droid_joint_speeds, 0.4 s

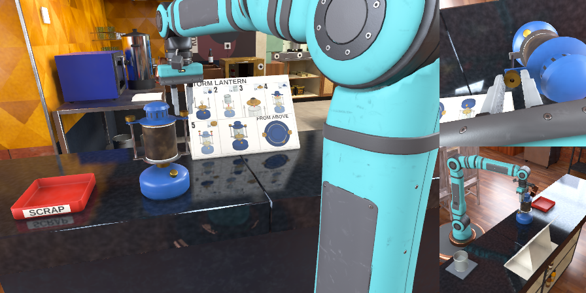R joints 3 -3 95 0 88 11, 627 -33 1036, 0 0 -100, 25 97 0, 26. Camera -83 282 1224, 80 -48 -36, -53 -85 -3

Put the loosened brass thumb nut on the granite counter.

[0.00, 0.00, 0.00, 0.00, 0.00, -0.47, 1.00]
